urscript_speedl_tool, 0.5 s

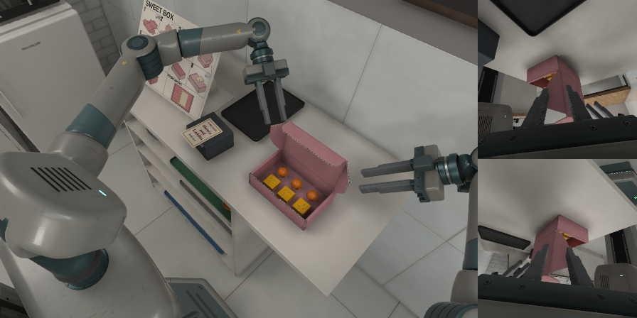R 327 670 423, -73 64 25, -32 0 -95, 40. L 108 670 646, 22 64 -74, 96 0 29, 40. Camera 819, 0 80 59, 100 0 0

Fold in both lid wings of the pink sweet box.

speedl(in_tool([-0.001, 0.002, 0.001, 0.00, 0.00, 0.00]), a=5) # right
rq_move(175) # right
speedl(in_tool([-0.001, -0.001, 0.000, 0.00, 0.00, 0.00]), a=5) # left
rq_move(175) # left
